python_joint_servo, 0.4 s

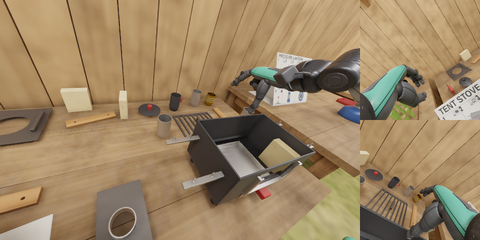R joints 146 104 -94 128 68 -65 29, 541 -421 245, 36 -12 -93, 93 -6 37, 96, tips 15 -12 123, 24 106 124, 6 106 126, -10 40 66, -21 39 60. L joints -38 60 125 115 107 -83 0, 363 502 386, 47 -1 -88, -88 0 -47, 20, tips 15 -30 124, 24 -64 125, 6 -65 125, -10 -41 66, -21 -39 60. Torso joints 49. Base. Head -26 14. Camera 278 -39 403, 68 -42 -60, -39 -90 19
right.servo_j([2.547, 1.820, -1.634, 2.229, 1.192, -1.138, 0.503])
right.gripper.move(0.096)
right.move_thumb(0.015, -0.012, 0.123)
right.move_index(0.024, 0.106, 0.124)
right.move_middle(0.006, 0.106, 0.126)
right.move_ring(-0.010, 0.040, 0.066)
right.move_little(-0.021, 0.039, 0.060)
left.servo_j([-0.657, 1.048, 2.179, 2.007, 1.863, -1.446, -0.001])
left.gripper.move(0.020)
left.move_thumb(0.015, -0.030, 0.124)
left.move_index(0.024, -0.064, 0.125)
left.move_middle(0.006, -0.065, 0.125)
left.move_ring(-0.010, -0.041, 0.066)
left.move_little(-0.021, -0.039, 0.060)
torso.move(0.049)
base.move(0.000, 0.000, 0.000)
head.move(-0.448, 0.251)

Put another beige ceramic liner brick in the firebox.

right.servo_j([2.546, 1.825, -1.636, 2.226, 1.194, -1.132, 0.498])
right.move_thumb(0.015, -0.013, 0.123)
left.servo_j([-0.658, 1.051, 2.184, 2.012, 1.861, -1.448, 0.005])
left.move_middle(0.006, -0.064, 0.125)
base.move(-0.014, 0.091, 0.179)
